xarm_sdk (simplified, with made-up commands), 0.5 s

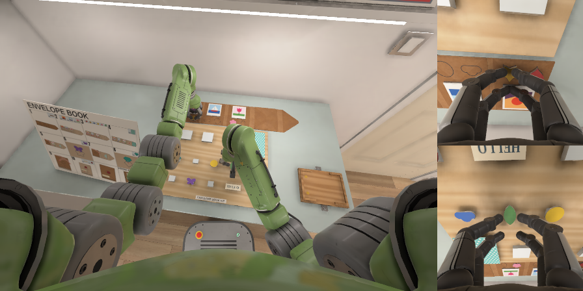R 397 -63 38, 19 -2 -98, 14 99 0, 23, tips 18 -19 146, 18 20 146, -18 19 147, -18 -19 147. L 662 126 20, 12 0 -99, 10 100 1, 6, tips 18 9 147, 18 -13 146, -18 -6 146, -18 7 146. Base. Head 0 60. Camera 98 0 687, 50 0 -87, 0 -100 0
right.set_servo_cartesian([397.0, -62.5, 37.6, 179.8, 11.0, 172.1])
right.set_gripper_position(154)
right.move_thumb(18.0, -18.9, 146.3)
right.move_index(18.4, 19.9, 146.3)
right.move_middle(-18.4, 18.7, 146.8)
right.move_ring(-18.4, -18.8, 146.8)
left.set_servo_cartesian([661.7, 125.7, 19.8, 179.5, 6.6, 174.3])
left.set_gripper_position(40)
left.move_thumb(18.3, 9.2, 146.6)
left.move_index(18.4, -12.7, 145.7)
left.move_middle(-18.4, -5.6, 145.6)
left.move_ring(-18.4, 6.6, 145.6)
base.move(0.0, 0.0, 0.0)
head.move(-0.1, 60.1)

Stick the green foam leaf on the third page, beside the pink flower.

right.set_servo_cartesian([398.0, -62.5, 36.8, 180.3, 11.0, 172.6])
right.set_gripper_position(59)
right.move_thumb(18.0, -11.0, 146.4)
right.move_index(18.4, 12.5, 146.3)
right.move_middle(-18.4, 8.1, 146.9)
right.move_ring(-18.4, -8.2, 146.9)
left.set_servo_cartesian([660.7, 126.0, 40.5, 179.5, 6.7, 174.2])
left.set_gripper_position(242)
left.move_thumb(18.3, 25.5, 146.4)
left.move_index(18.4, -26.0, 146.4)
left.move_middle(-18.4, -26.1, 146.4)
left.move_ring(-18.4, 25.9, 146.3)
base.move(0.0, 0.1, 0.0)
head.move(0.0, 60.1)
